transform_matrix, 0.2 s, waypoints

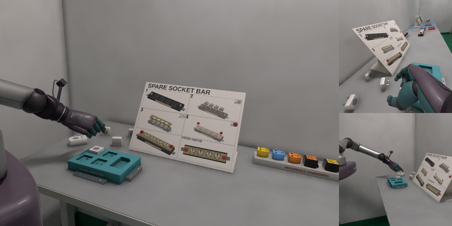R 513 353 101, 65 30 -70, 42 -91 0, 28, tips 15 17 124, 15 76 125, 6 44 70, -10 40 63, -22 40 56. Base. Camera 45 -360 412, 76 59 -28, 62 -78 5
matrix: 0.633 0.422 0.649 0.513 0.296 -0.907 0.301 0.353 0.715 0.001 -0.699 0.101; gripper: 0.028; thumb: 0.015 0.017 0.124; index: 0.015 0.076 0.125; middle: 0.006 0.044 0.070; ring: -0.010 0.040 0.063; little: -0.022 0.040 0.056
base: 0.000 0.000 0.000

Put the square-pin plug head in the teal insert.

matrix: 0.581 0.555 0.595 0.555 0.389 -0.832 0.395 0.412 0.715 0.002 -0.700 0.101; middle: 0.006 0.044 0.074; ring: -0.010 0.040 0.065; little: -0.021 0.040 0.058
